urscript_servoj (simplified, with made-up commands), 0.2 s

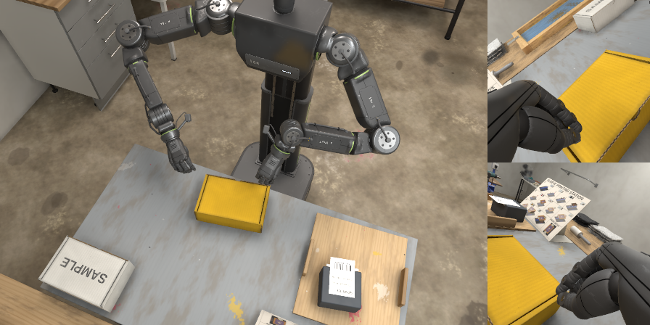R joints 75 62 -103 110 80 -11 12, 497 -136 1025, 5 42 -91, 76 57 31, 0, tips 12 38 103, 18 45 105, 3 41 105, -10 42 102, -23 44 92. L joints 34 46 -59 131 25 -76 68, 427 91 1010, -2 -21 -98, -99 11 0, 0, tips 12 -38 104, 19 -45 106, 4 -43 105, -11 -42 102, -23 -44 92. Torso joints 857. Base. Camera 1016 302 2109, -48 -22 -85, -40 91 -1
right: servoj([1.3084, 1.0811, -1.7903, 1.9173, 1.4044, -0.1911, 0.2181])
right: rq_move(255)
right: set_thumb([0.012, 0.038, 0.103])
right: set_index([0.018, 0.045, 0.105])
right: set_middle([0.003, 0.041, 0.105])
right: set_ring([-0.010, 0.042, 0.102])
right: set_little([-0.023, 0.044, 0.092])
left: servoj([0.5985, 0.8019, -1.0219, 2.2833, 0.4378, -1.3271, 1.1889])
left: rq_move(255)
left: set_thumb([0.012, -0.038, 0.104])
left: set_index([0.019, -0.045, 0.106])
left: set_middle([0.004, -0.043, 0.105])
left: set_ring([-0.011, -0.042, 0.102])
left: set_little([-0.023, -0.044, 0.092])
set_torso([0.857])
set_base([0.000, 0.000, 0.0000])

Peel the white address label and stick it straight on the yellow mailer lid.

right: servoj([1.3095, 1.0801, -1.7916, 1.9147, 1.4103, -0.1909, 0.2128])
right: set_thumb([0.012, 0.040, 0.103])
right: set_index([0.018, 0.042, 0.105])
left: servoj([0.5912, 0.8683, -0.9908, 2.3307, 0.4835, -1.3184, 1.1833])
left: rq_move(254)
left: set_thumb([0.013, -0.041, 0.103])
left: set_index([0.018, -0.043, 0.105])
left: set_middle([0.003, -0.041, 0.104])
left: set_ring([-0.011, -0.043, 0.102])
set_base([0.000, 0.000, -0.0003])
